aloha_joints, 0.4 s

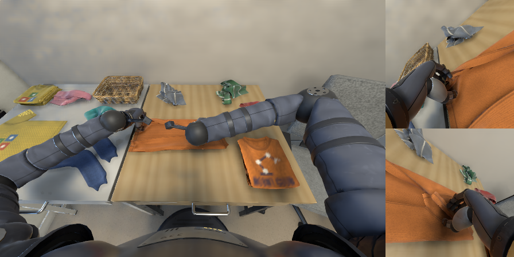R joints 85 19 -106 116 39 -97 119, 479 -35 827, 11 -3 -99, 95 -29 11, 32, tips 15 23 124, 21 71 125, 4 70 125, -13 69 122, -28 72 110. L joints 42 57 -56 118 27 -67 59, 544 244 821, 15 0 -99, -99 0 -15, 36, tips 15 -22 125, 20 -74 125, 4 -73 125, -12 -69 122, -28 -72 109. Torso joints 623. Base. Head 0 52. Camera 125 0 1327, 61 0 -79, 0 -100 0
[0.734, 0.997, -0.977, 2.056, 0.469, -1.167, 1.033, 0.38, 0.015, -0.022, 0.125, 0.020, -0.074, 0.125, 0.004, -0.073, 0.125, -0.012, -0.069, 0.122, -0.028, -0.072, 0.109, 1.478, 0.325, -1.856, 2.028, 0.682, -1.697, 2.083, 0.34, 0.015, 0.023, 0.124, 0.021, 0.071, 0.125, 0.004, 0.070, 0.125, -0.013, 0.069, 0.122, -0.028, 0.072, 0.110, 0.623, 0.000, 0.000, 0.000, 0.001, 0.908]

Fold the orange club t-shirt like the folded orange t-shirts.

[0.829, 0.976, -1.001, 2.005, 0.668, -1.261, 0.951, 0.15, 0.017, -0.044, 0.120, 0.021, -0.067, 0.124, 0.004, -0.069, 0.124, -0.013, -0.070, 0.122, -0.028, -0.071, 0.109, 1.479, 0.353, -1.786, 1.994, 0.826, -1.648, 2.019, 0.32, 0.015, 0.024, 0.124, 0.021, 0.070, 0.125, 0.004, 0.070, 0.125, -0.013, 0.070, 0.122, -0.027, 0.071, 0.109, 0.622, 0.000, 0.000, 0.000, -0.001, 0.908]
